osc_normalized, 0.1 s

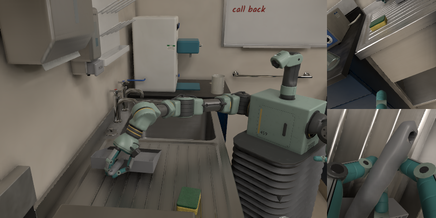R 811 -217 53, 61 -3 -79, 55 -70 45, 8, tips 0 -12 146, 10 7 146, -10 6 146. L 317 306 110, 71 -70 -7, -70 -71 -1, 142, tips 0 82 147, 71 -41 147, -71 -41 147. Camera 1189 531 601, -60 -72 -35, -77 64 0

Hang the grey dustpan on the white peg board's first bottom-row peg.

[-0.049, 0.051, -0.003, 0.016, 0.024, 0.057, 0.88, 0.000, 0.000, 0.000, 0.000, 0.000, 0.000, 0.000, 0.000, 0.000, 0.000, 0.000, 0.000, 0.000, 0.000, 0.000, -1.00, 0.000, 0.000, 0.000, 0.000, 0.000, 0.000, 0.000, 0.000, 0.000]
